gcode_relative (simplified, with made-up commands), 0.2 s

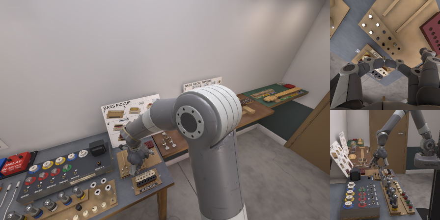R 444 273 58, 4 -1 -100, 91 -41 4, 0, tips 0 -14 158, 30 100 174, 0 9 160, -30 102 173. Base. Camera 27 152 745, 81 -4 -58, -5 -100 0

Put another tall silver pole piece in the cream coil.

G91 G1 X-24.0 Y-11.8 Z5.0 A-0.4 B0.4 C4.0 S0.3
M100 (index) 0.0 -1.7 1.0
M100 (ring) 0.0 -1.5 0.2
